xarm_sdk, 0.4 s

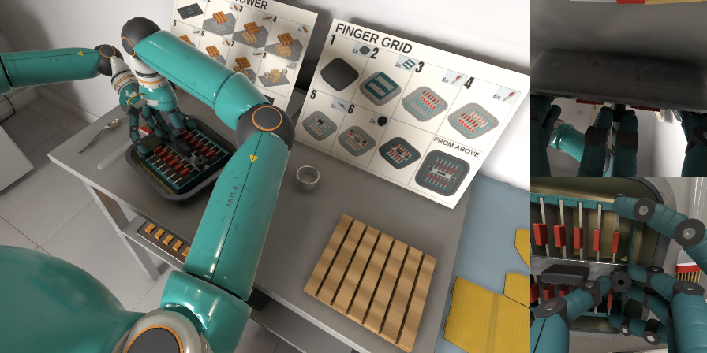R 535 34 64, 0 1 -100, 28 96 1, 15, tips 0 -16 145, 12 17 146, -12 15 145. L 536 41 49, -40 -78 -48, 90 -43 -6, 126, tips 0 74 146, 12 -73 147, -12 -73 146. Camera 68 -328 594, 61 15 -78, 29 -96 4
right.set_servo_cartesian([535.0, 33.8, 64.4, 179.5, 0.0, 163.4])
right.set_gripper_position(100)
right.move_thumb(0.0, -15.6, 144.7)
right.move_index(11.5, 17.4, 145.8)
right.move_middle(-11.5, 15.1, 145.4)
left.set_servo_cartesian([536.4, 41.2, 49.0, -172.8, 60.8, 71.0])
left.set_gripper_position(850)
left.move_thumb(0.0, 73.7, 145.5)
left.move_index(11.5, -73.2, 146.7)
left.move_middle(-11.5, -72.6, 146.3)

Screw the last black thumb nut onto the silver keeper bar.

right.set_servo_cartesian([533.5, 35.0, 61.4, 179.5, -0.3, 107.9])
right.set_gripper_position(1)
right.move_thumb(0.0, 0.4, 137.7)
right.move_index(11.5, 2.4, 140.8)
right.move_middle(-11.5, 5.0, 141.4)
left.set_servo_cartesian([536.6, 42.2, 44.1, -173.3, 60.5, 70.5])
left.set_gripper_position(849)
left.move_thumb(0.0, 73.2, 145.5)
left.move_index(11.5, -71.4, 147.7)
left.move_middle(-11.5, -72.7, 146.3)
